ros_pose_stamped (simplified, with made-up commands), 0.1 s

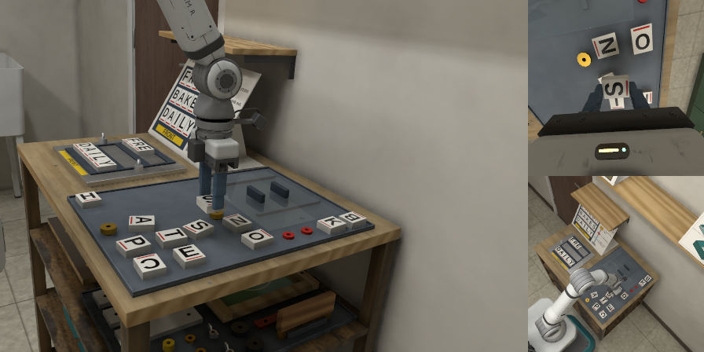R 518 -80 88, 0 -1 -100, -13 -99 1, 47. Base. Camera 72 -747 434, 61 71 -35, 78 -62 9
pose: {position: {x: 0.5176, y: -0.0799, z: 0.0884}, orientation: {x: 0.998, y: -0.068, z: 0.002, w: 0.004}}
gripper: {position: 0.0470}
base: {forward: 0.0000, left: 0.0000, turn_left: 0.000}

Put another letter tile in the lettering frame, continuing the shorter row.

pose: {position: {x: 0.5315, y: -0.0139, z: 0.0902}, orientation: {x: 0.984, y: -0.180, z: 0.001, w: 0.000}}
gripper: {position: 0.0390}
